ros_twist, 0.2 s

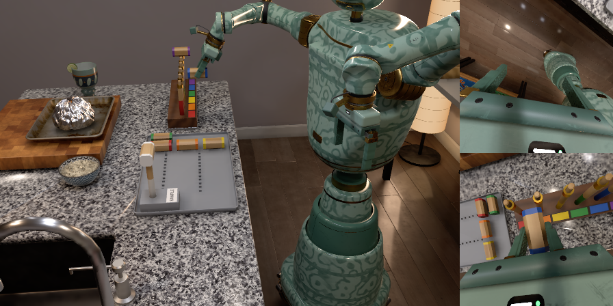R 435 -412 196, 47 -14 -87, -27 -96 0, 34. L 297 402 273, 0 0 -100, 0 -100 0, 110. Base. Camera 870 1189 837, -28 -81 -52, -94 34 -2

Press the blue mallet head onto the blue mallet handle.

right_twist: {linear: {x: -0.010, y: -0.220, z: 0.083}, angular: {x: 0.00, y: 0.00, z: 0.00}}
right_gripper: {position: 0.000}
left_twist: {linear: {x: 0.000, y: 0.000, z: 0.000}, angular: {x: 0.00, y: 0.00, z: 0.00}}
left_gripper: {position: 0.110}
cmd_vel: {linear: {x: 0.000, y: 0.000}, angular: {z: 0.00}}
